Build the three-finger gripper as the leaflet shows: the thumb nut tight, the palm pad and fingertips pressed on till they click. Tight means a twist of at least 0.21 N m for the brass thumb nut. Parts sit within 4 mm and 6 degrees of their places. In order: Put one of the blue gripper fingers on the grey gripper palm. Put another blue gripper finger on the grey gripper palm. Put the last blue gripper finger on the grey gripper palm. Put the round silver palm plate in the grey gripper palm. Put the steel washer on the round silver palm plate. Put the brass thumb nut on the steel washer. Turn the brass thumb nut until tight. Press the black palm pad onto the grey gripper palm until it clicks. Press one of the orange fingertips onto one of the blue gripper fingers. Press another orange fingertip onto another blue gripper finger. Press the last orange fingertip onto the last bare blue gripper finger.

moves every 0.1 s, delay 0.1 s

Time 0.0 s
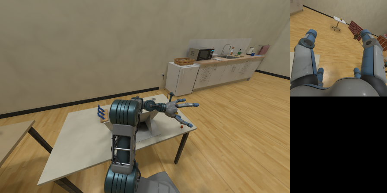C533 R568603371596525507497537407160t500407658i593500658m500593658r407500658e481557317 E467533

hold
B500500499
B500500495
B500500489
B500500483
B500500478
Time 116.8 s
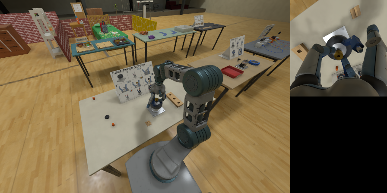C546 R522640381500600500426500567034t500474658i612500647m500527658r388500647e548548320 E476547

R500490500i510500492r490500493
R499483501i506500495r494500494
R499481501
R499484500500492500500t500511500i503500497m500490500r497500497
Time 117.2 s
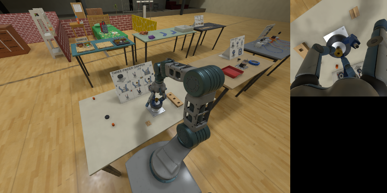C546 R522634382500600500426500567034t500474658i622500640m500526658r378500640e549547318 E476547

R500490500500472500500t500513500i502500498m500487500
R500495500500455500500t500513499m500487499
R500499500500448500500t500503498i499500500m500496498r501500500
R500500500500447500500t500503500i500500499m500497500r500500499
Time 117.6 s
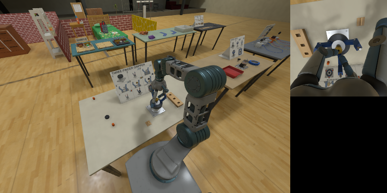C546 R522631382500600500402500518008t500487657i624500638m500514657r376500639e549547318 E476547

R500500500500446499500t500502499i499500501m500498499r501500501
R500500500500446499500i499500501r502500502
R499500500500447500500t500501500i501500500m500498500r499500500
R500500500500447500500i499500501m500499500r501500500
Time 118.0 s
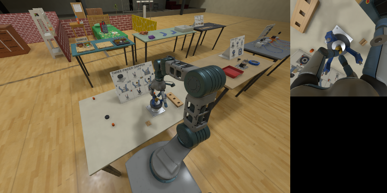C546 R522631382500600499418500443004t500489657i623500639m500512657r378500640e549547318 E476547

R500500500501447500500i498500502r502500501e503503498
R500500500501447500500i501500500r499500499
R501500499500447500500
R500503500500455500500t500505500m500496501
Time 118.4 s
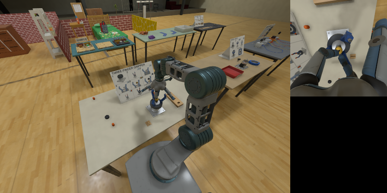C546 R522631382500600500483500402004t500489657i624500639m500512657r377500639e550548318 E476547

R500512500500475500500
R500517500500501500500t500505500m500496500
R500514500500530500500t500502499m500497498
R500508500500551500500t500503499i498500502m500496498r503500503
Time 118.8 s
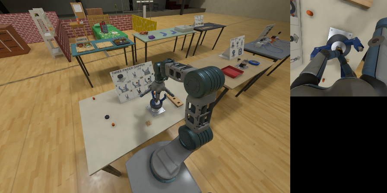C546 R522636382500600500486500401000t500493658i624500638m500509658r376500638e549548319 E476547

R500505500500559500500r504500504
R500505500500560500500i497500502r504500504
R500505499499560500500i498500502r502500501
R500505499499560500500i498500502e500503502
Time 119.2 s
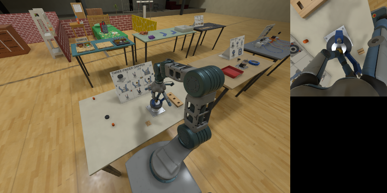C546 R522636382500600501416500446000t500493658i621500640m500509658r380500642e549547319 E476547

R499505499499560500500i497500503e500503502
R499505499499560500500i498500501e500502502
R499505500499559500500i500500499
R499505500499559500500
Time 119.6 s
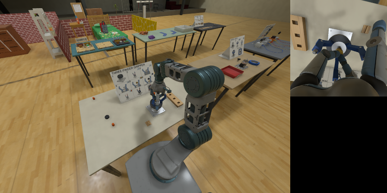C546 R522636382500600500404500529000t500493658i620500642m500509658r380500641e549548319 E476547

R499505500500559500500
R499505500500559501500
R499505500500560501500
R498505500500560501500
